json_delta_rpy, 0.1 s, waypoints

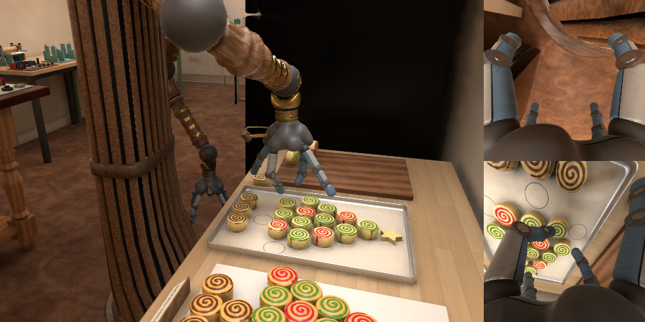R 465 -264 959, 8 -5 -100, 57 82 1, 53, tips 0 -37 179, 136 0 166, 0 36 179, -135 0 167. L 65 297 524, -1 0 -100, -47 -88 0, 195, tips 0 110 179, 110 0 179, 0 -110 179, -110 0 179. Base. Camera 540 -1284 1442, -19 91 -38, 98 20 0

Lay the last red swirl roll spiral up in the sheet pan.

{"right": {"position": {"x": 19.3, "y": 135.0, "z": 23.0}, "rotation": {"roll": 1.1, "pitch": 1.8, "yaw": 6.6}, "thumb": {"thumb_x": 0.0, "thumb_y": 0.8, "thumb_z": -0.1}, "index": {"index_x": 10.1, "index_y": 0.0, "index_z": -7.8}, "middle": {"middle_x": 0.0, "middle_y": 1.3, "middle_z": 0.0}, "ring": {"ring_x": -9.7, "ring_y": 0.0, "ring_z": -7.7}}, "left": {"position": {"x": 0.4, "y": 1.0, "z": -0.3}, "rotation": {"roll": -0.1, "pitch": 0.2, "yaw": -0.2}}, "base": {"forward": 0.2, "left": 0.1, "turn_left": 0.0}}
